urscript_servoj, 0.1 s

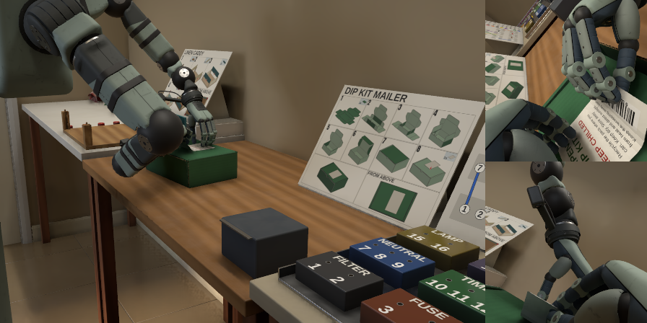R joints 32 42 78 114 -65 12 -131, 431 -44 904, 63 56 -55, 64 3 77, 0, tips 14 34 103, 17 43 104, 4 43 104, -10 47 101. L joints 110 -6 16 80 -25 -20 -65, 502 -36 893, -1 1 -100, -6 100 1, 35, tips 13 -15 105, 18 -63 106, 4 -63 105, -10 -64 102. Torso joints 785. Base. Camera -253 -1259 1198, 58 78 -25, 80 -60 0
servoj([0.5627, 0.7393, 1.3528, 1.9839, -1.1294, 0.2041, -2.2786]) # right
rq_move(255) # right
set_thumb([0.014, 0.034, 0.103]) # right
set_index([0.017, 0.043, 0.104]) # right
set_middle([0.004, 0.043, 0.104]) # right
set_ring([-0.010, 0.047, 0.101]) # right
servoj([1.9220, -0.1109, 0.2722, 1.3904, -0.4296, -0.3477, -1.1404]) # left
rq_move(143) # left
set_thumb([0.013, -0.015, 0.105]) # left
set_index([0.018, -0.063, 0.106]) # left
set_middle([0.004, -0.063, 0.105]) # left
set_ring([-0.010, -0.064, 0.102]) # left
set_torso([0.785])
set_base([0.000, 0.000, 0.0000])

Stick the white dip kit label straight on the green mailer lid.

servoj([0.5633, 0.7398, 1.3529, 1.9833, -1.1286, 0.2040, -2.2769]) # right
set_thumb([0.014, 0.044, 0.099]) # right
set_index([0.017, 0.036, 0.101]) # right
set_middle([0.004, 0.039, 0.102]) # right
servoj([1.9023, -0.1126, 0.2676, 1.3786, -0.4310, -0.3416, -1.1466]) # left
set_index([0.017, -0.063, 0.106]) # left
set_base([0.000, 0.000, 0.0002])
